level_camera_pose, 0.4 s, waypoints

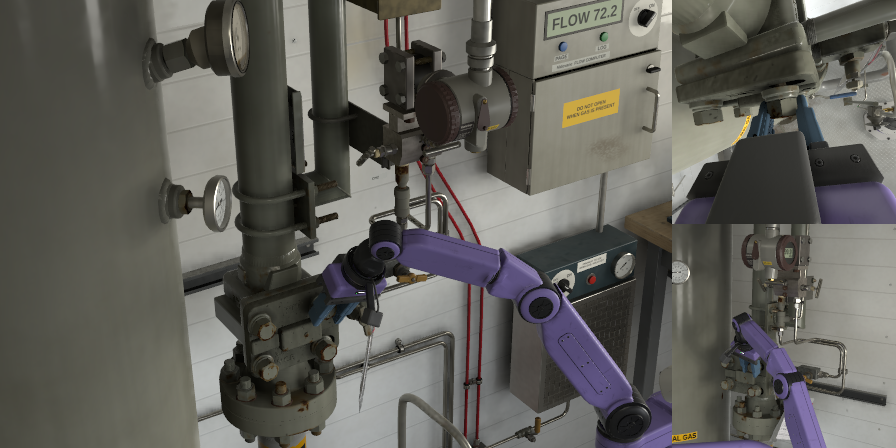R -44 976 1579, -44 82 36, 83 23 50, 31. Camera 2285, -1 46 89, 100 3 0
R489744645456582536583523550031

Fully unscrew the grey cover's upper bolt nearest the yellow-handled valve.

R489746645464581545586510550000
